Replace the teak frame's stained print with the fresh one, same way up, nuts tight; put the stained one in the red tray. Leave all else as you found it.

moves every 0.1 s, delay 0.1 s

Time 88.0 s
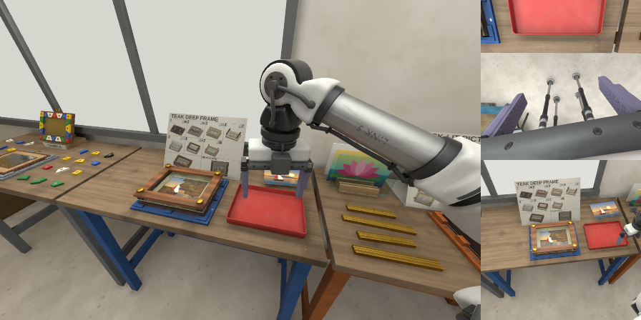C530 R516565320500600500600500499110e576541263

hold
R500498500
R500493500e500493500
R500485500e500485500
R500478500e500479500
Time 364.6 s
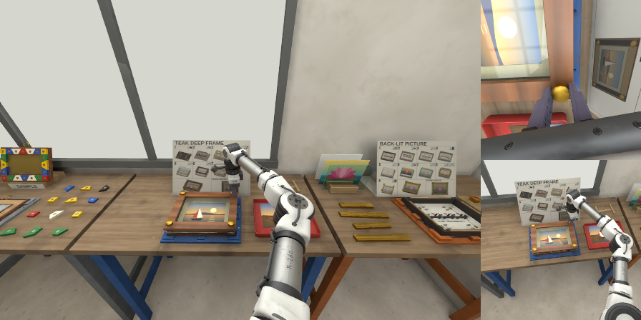C530 R489639405500600500494500600026e533586326

R499500501500561500500e499499501
R499500501500562499500
R499500501500562499500
R499500501501561500500e500503500
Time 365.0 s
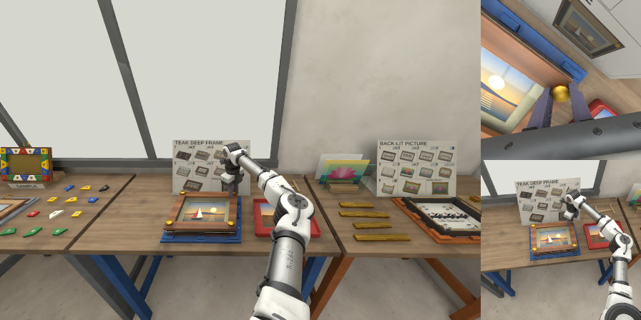C530 R489639405500600499571500570026e533586327

R499500501501561500500
R499500501501561500500e500502500
R499500501501562499500
R500500501501562499500e500502500
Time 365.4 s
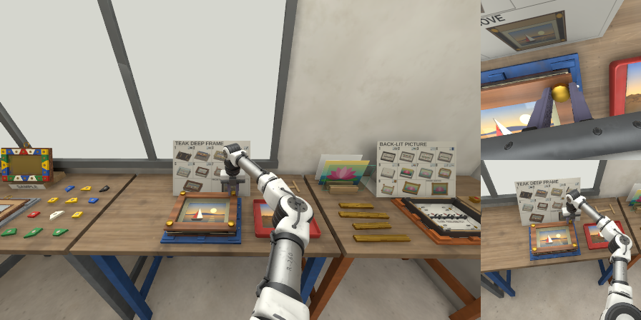C530 R489640405500600499600500492026e533589326

R500500501500561499500
R500500501500561500500e499500501
R500500501501561500500
R500500501501562500500
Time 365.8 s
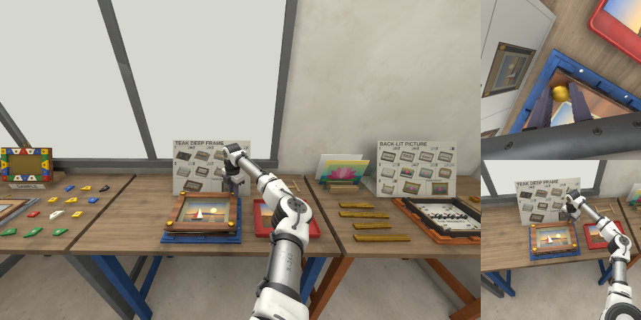C530 R489639405500600499550500414026e533589326

R500500501500561500500e499503500
R500500501500561500500
R500500501500561499500
R500500501500557499510e499503499
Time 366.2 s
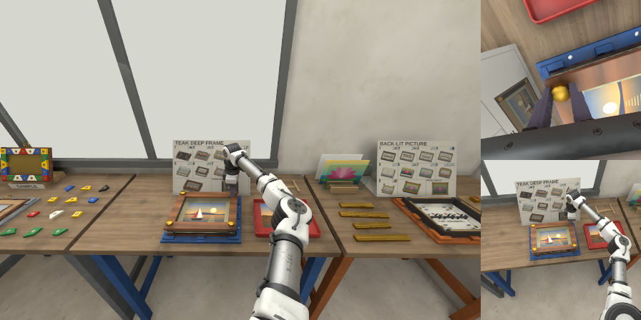C530 R489640405500600500477500403026e532591326

R500500501501536500509
R500500500501514500500
hold
hold
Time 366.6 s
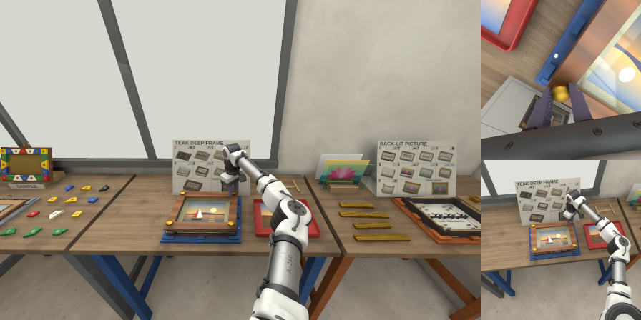C530 R489639405500600500430500428026e532591326

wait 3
R500500500
hold
hold
R500500500500477500500
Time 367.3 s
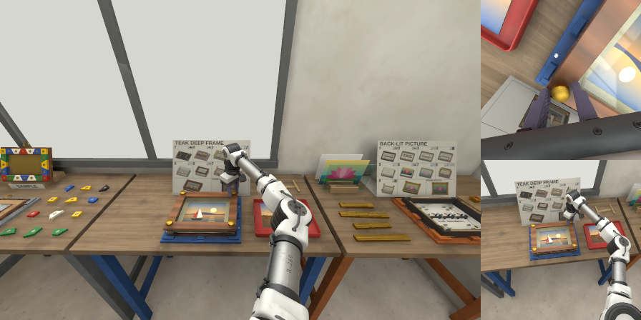C530 R489639405500600500431500428035e532591326

R500500500500453500500e500497501
R500500500499441500500
R500500501500440500500e500494501
R500500501500440500500
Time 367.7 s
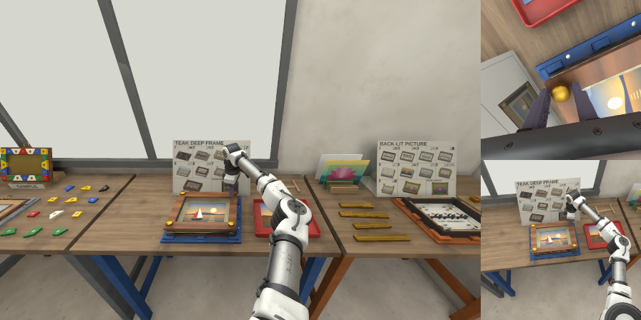C530 R489640405500600500486500401035e532591326

R500499500500440500500
R500500499499439500500e501497499
R500500500499439500500
R501500500500440500500e501494501
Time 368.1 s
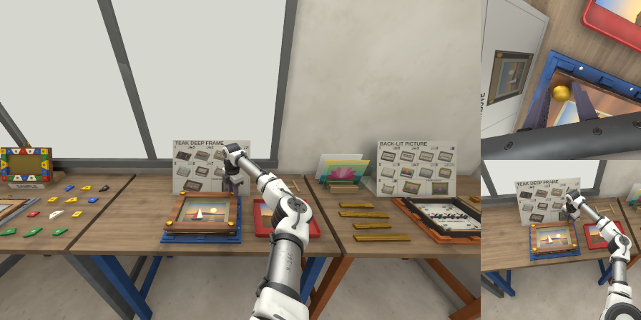C530 R489639405501600500566500425035e533589326

R500500500500440501500
R500500500500440500500
R500500500500439500500e500497501
R499500500500439500500
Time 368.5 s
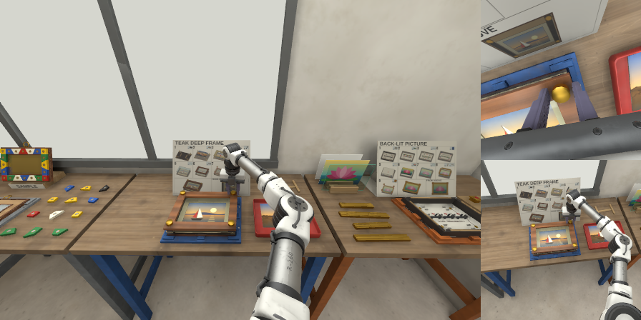C530 R489639405500600500600500500035e533588326

R500499500500440500500
R500500500499440500500e499497500
R500500500499439500500
R500500500500439500500
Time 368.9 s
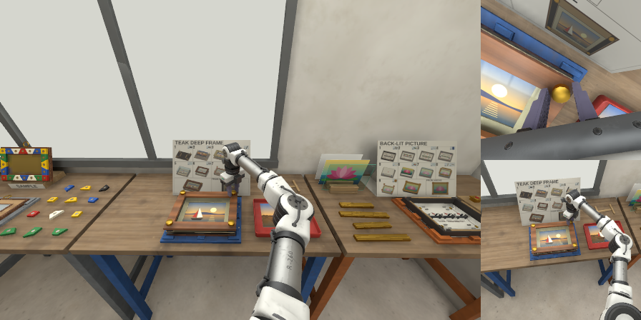C530 R489639405500600500565500576035e533587326

R500500500500440500500e501498499
R501500500500440500500
R500500500500440500500e500495501
R500501500500440500500
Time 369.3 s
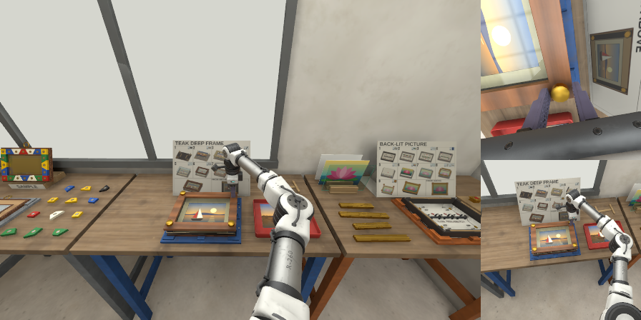C530 R489640405500600500485500599035e533586326

R500500501500443500486
R500499500500463500500
R500500500500485500500
R500500500
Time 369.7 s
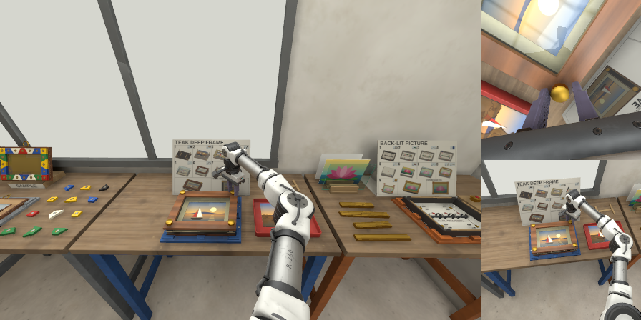C530 R489639405500600500429500570035e533585326

hold
hold
R499500500500504500500
R499500500500524500500e499497501
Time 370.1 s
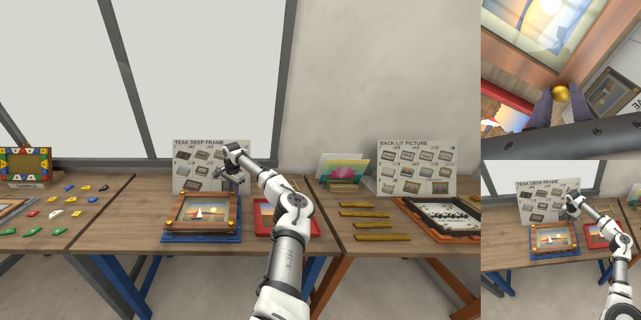C530 R489639405501600500429501570026e533585326

R499500500500546500500
R499500500501558500500
R499500501501560500500e500501500
R499500501501561500500
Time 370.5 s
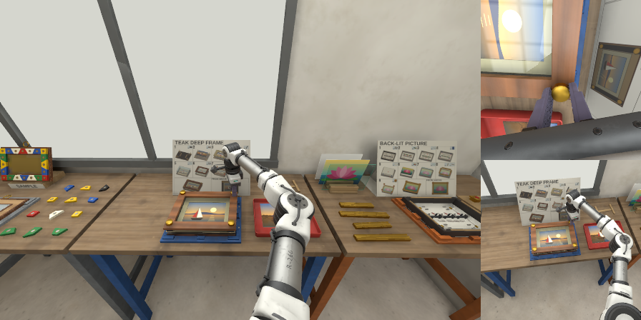C530 R489639405501600500484500599026e533586326

R499500501501561500500
R499500501501561500500e500502500
R499500501501561500500
R499500501501561500500e500501500
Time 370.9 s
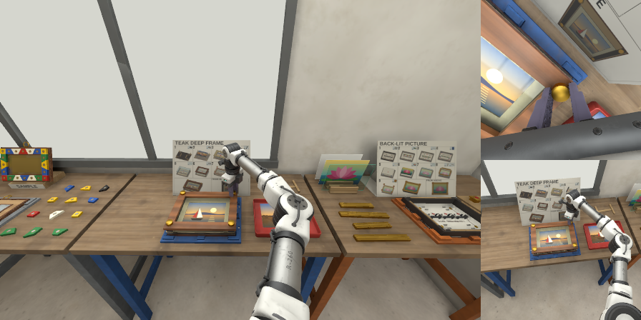C530 R489639405500600499572500570026e533587327

R499500501501561500500
R499500502501561500500e500501500
R499500502501561500500
R499500502501561499500e500501499
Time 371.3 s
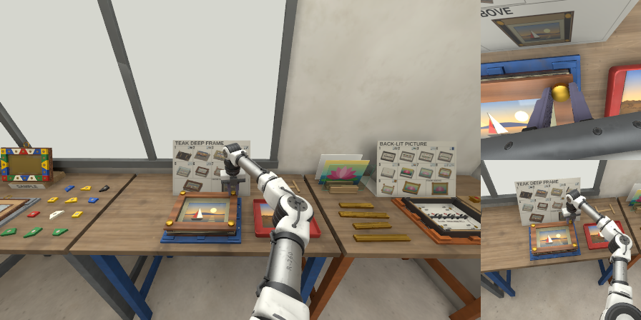C530 R489639405500600499600500502026e533588327

R500500502501561499500
R500500501501561499500
R500500501501561500500e500502501
R500500501500561500500
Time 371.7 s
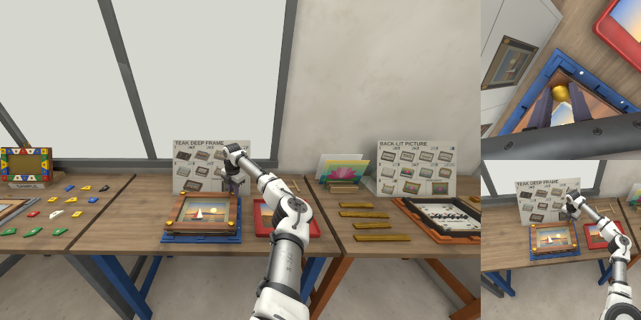C530 R489639405500600500559500419026e533589326

R500500501500561500500
R500500501500561500500e499503500
R500500501500561499500
R500500501500561499500e499502499
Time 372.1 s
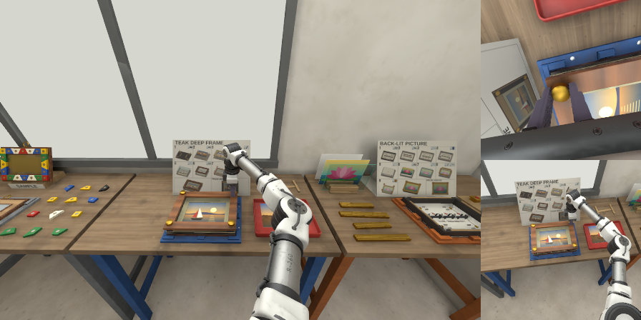C530 R489639405500600500488500401026e532590326

R500500501500557500510
R500500501501536500509
R500500500501514500500
hold
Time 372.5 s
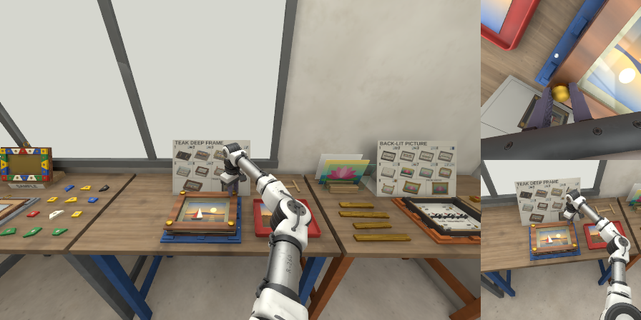C530 R489639405500600500431500428026e532592326

hold
hold
hold
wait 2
R500500500500477500500e500496501
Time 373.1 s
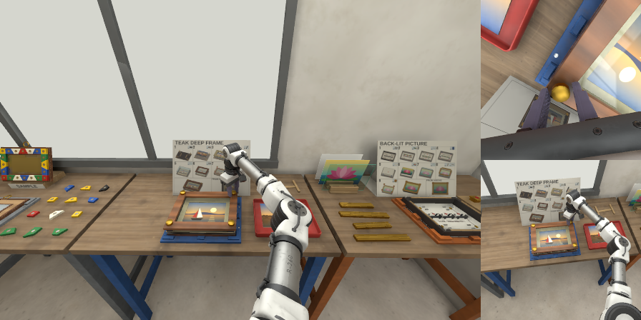C530 R489639405500600500431500428035e532592326

R500500500500453500500
R500500501500441500500
R500501500500440500500e500494502
R500500500500440500500
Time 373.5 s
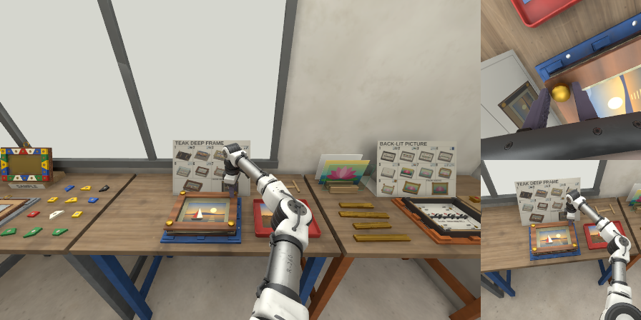C530 R489640405500600500486500401035e532591326

R501499500500440500500
R500499500499440500500e500497499
R500500500499439500500
R499500500500439500500e501494500
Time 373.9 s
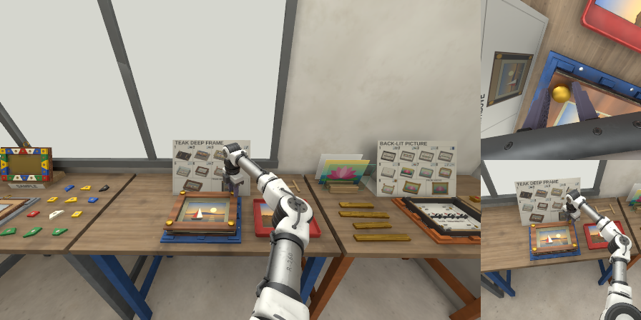C530 R489639405500600500566500424035e533589326

R500500500500440500500
R501500500500440500500
R500500500500439500500e500497501
R500500500500439500500
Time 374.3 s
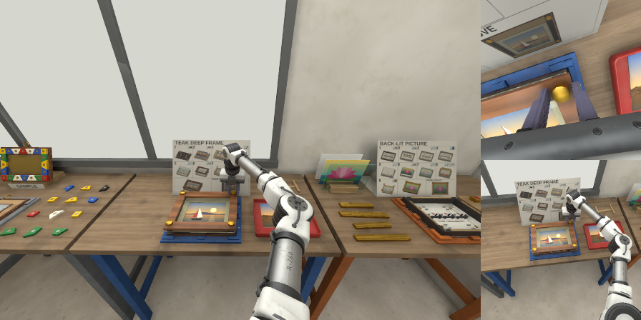C530 R489639405500600500600500500035e533588326

R500499500500440500500
R500501500499440500500e499499500
R500501500499440500500
R500500500500439500500e500495501
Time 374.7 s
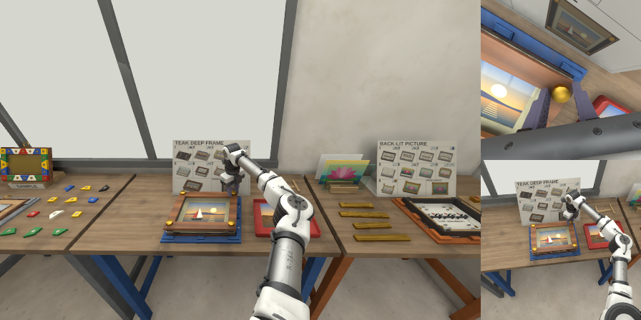C530 R489640405500600500565500576035e533587326

R500500500500439500500
R500499500500440500500
R500500500500440500500e500497501
R500500500500440500500
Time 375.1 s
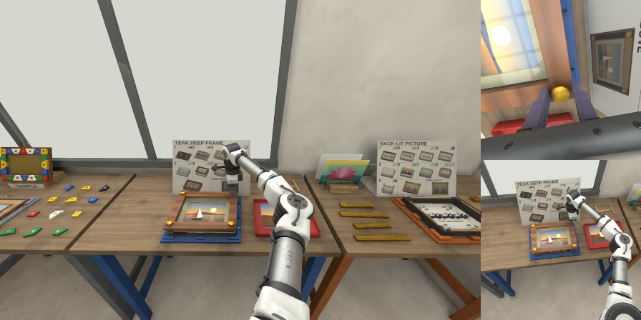C530 R489639405500600500486500599035e533586326

R500499500500443500482
R500499500500463501500
R500501500500485500500
hold
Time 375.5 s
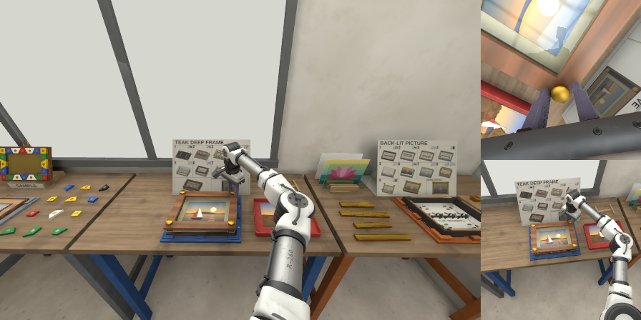C530 R489638405500600500429500570035e533585326

hold
hold
R499500501500504500500
R499500501500524500500e499498500
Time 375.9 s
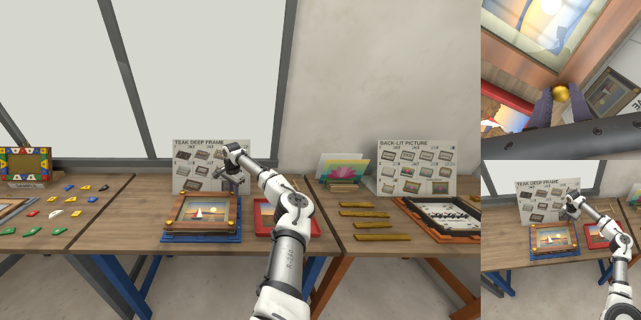C530 R489639405500600500430500571025e533585326

R499500501500546500500
R499500501500559500500e499500500
R499500501500562500500
R499500501500562500500e500501499
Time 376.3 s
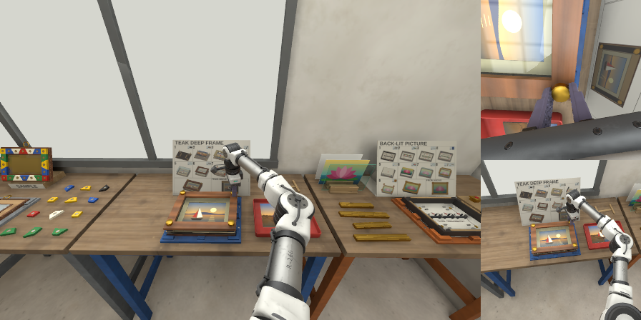C530 R489639405500600500484500599025e533586326

R499500501500562500500
R499500501500562500500e500500499
R499500501500562500500
R499500501500562499500
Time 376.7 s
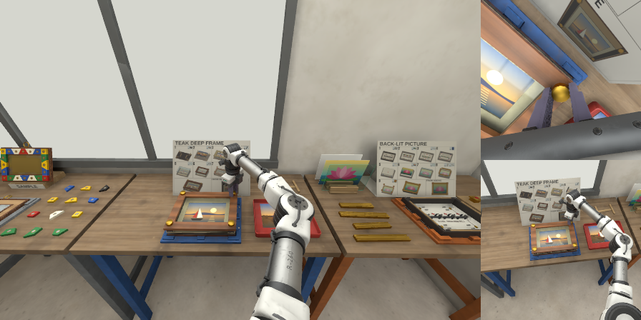C530 R489640405500600500565500576025e533587326

R499500501500562499500e499503499
R499500501501562500500
R499500501501562500500e501500500
R500500501501562499500
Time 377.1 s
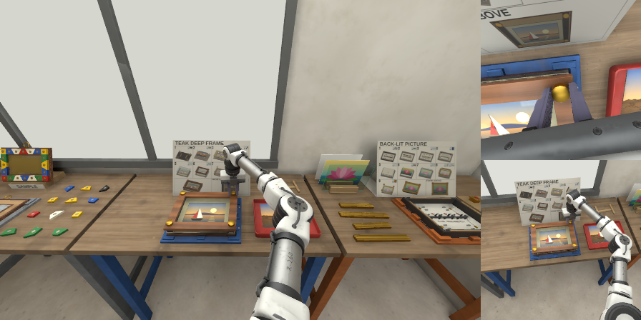C530 R489640405500600499600500500025e533588326

R500500501500561499500
R500500501500562499500e499501500
R500500501500562499500
R500500501500562499500
